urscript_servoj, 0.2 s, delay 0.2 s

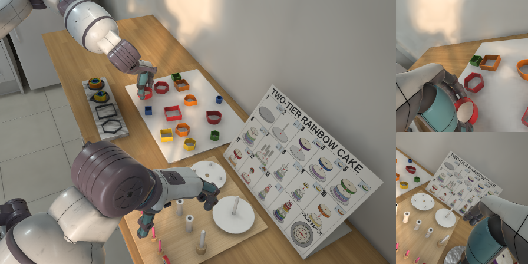R joints 131 100 -59 114 -85 87 -165, 518 -584 1127, 0 0 -100, 100 0 0, 119, tips 21 -14 152, 30 130 154, 6 130 155. L joints 148 27 -111 107 75 -97 125, 758 73 918, 1 1 -100, -67 -74 -2, 50, tips 22 -23 153, 34 -93 154, 9 -93 154. Torso joints 280. Base. Camera 339 -887 1711, 42 58 -70, 84 -54 6
servoj([2.2889, 1.7453, -1.0257, 1.9909, -1.4896, 1.5261, -2.8721]) # right
rq_move(0) # right
set_thumb([0.021, -0.014, 0.152]) # right
set_index([0.030, 0.130, 0.154]) # right
set_middle([0.006, 0.130, 0.155]) # right
servoj([2.5912, 0.4769, -1.9329, 1.8717, 1.3057, -1.6867, 2.1755]) # left
rq_move(147) # left
set_thumb([0.022, -0.023, 0.153]) # left
set_index([0.034, -0.093, 0.154]) # left
set_middle([0.009, -0.093, 0.154]) # left
set_torso([0.280])
set_base([0.000, 0.000, 0.0000])

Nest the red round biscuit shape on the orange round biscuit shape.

servoj([2.2894, 1.7455, -1.0246, 1.9929, -1.4899, 1.5272, -2.8705]) # right
servoj([2.6609, 0.5995, -1.9261, 2.0070, 1.3332, -1.7140, 2.1683]) # left
rq_move(181) # left
set_thumb([0.022, -0.032, 0.151]) # left
set_index([0.033, -0.087, 0.154]) # left
set_middle([0.009, -0.088, 0.153]) # left
